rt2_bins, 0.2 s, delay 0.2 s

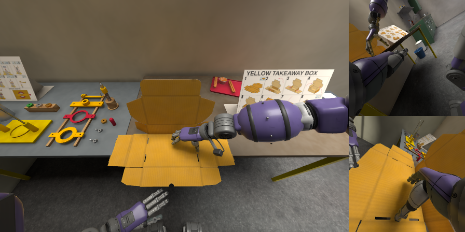R 404 -56 811, 2 6 -100, 32 94 7, 96, tips 15 -12 123, 21 106 124, 4 106 125, -13 107 121. L 169 101 679, 22 -34 -91, -48 78 -41, 29, tips 55 -104 74, 26 -143 97, 4 -153 102, -18 -145 97. Base. Head -1 50. Camera 159 -1 1319, 65 -1 -76, -1 -100 0

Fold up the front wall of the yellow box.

0 129 128 117 127 127 131 0 128 128 128 128 128 128 128 128 128 128 128 128 131 126 129 128 128 128 177 128 128 128 128 128 128 128 128 128 128 128 128 128 128 128 128 128
